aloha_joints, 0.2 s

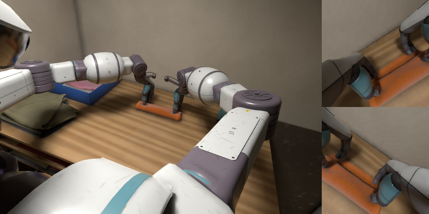R joints 104 23 -103 64 81 -56 41, 894 -63 40, -26 4 -96, 96 12 -25, 32, tips 21 32 153, 30 84 154, 5 84 154. L joints 92 28 -80 68 64 -67 41, 889 119 41, -25 -6 -97, -97 4 25, 33, tips 21 -32 153, 30 -85 155, 6 -85 155. Torso joints 517. Base. Camera 19 -249 683, 77 24 -58, 36 -93 9
[1.602, 0.489, -1.390, 1.181, 1.126, -1.178, 0.713, 0.27, 0.021, -0.032, 0.153, 0.030, -0.085, 0.155, 0.006, -0.085, 0.155, 1.812, 0.394, -1.791, 1.115, 1.422, -0.973, 0.720, 0.27, 0.021, 0.032, 0.153, 0.030, 0.084, 0.154, 0.005, 0.084, 0.154, 0.517, 0.000, 0.000, 0.000]

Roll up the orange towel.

[1.596, 0.498, -1.390, 1.198, 1.093, -1.141, 0.722, 0.27, 0.021, -0.032, 0.153, 0.030, -0.084, 0.155, 0.006, -0.085, 0.155, 1.813, 0.401, -1.798, 1.133, 1.379, -0.938, 0.742, 0.27, 0.021, 0.031, 0.153, 0.030, 0.085, 0.155, 0.006, 0.085, 0.154, 0.517, 0.000, 0.000, 0.000]
